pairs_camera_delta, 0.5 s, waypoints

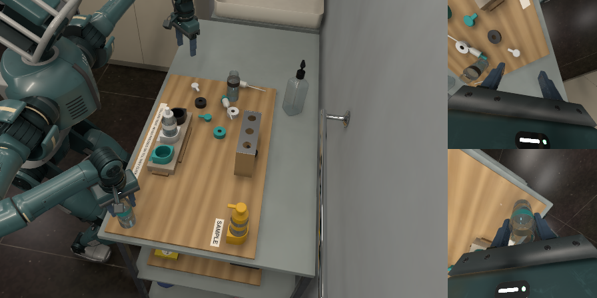R -284 163 1016, -3 63 78, -83 42 -37, 48. L -137 -375 1331, -3 63 77, -64 -61 48, 70. Base. Camera 1004, 3 -63 -78

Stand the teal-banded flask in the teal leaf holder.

R: position x=+18 y=-74 z=-24 rotation rx=+0.0 ry=+0.0 rz=-0.1 grip=-10 | L: position x=+0 y=+0 z=+0 | base forward=+0 left=+0 turn_left=+0.0
